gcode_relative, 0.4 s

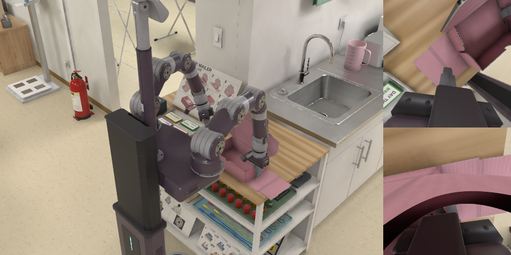R 468 -124 16, 0 0 -100, -3 -100 0, 6. L 477 213 104, 4 -35 -94, -76 -62 20, 0. Base. Camera -845 -1093 1393, 56 61 -57, 73 -68 -1

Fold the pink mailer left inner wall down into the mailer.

T1 G91 G1 X-0.2 Y0.3 Z0.2 A0.0 B0.0 C0.0 S0.0
T2 G91 G1 X5.0 Y66.4 Z-22.5 A-10.8 B5.5 C23.9 S0.4
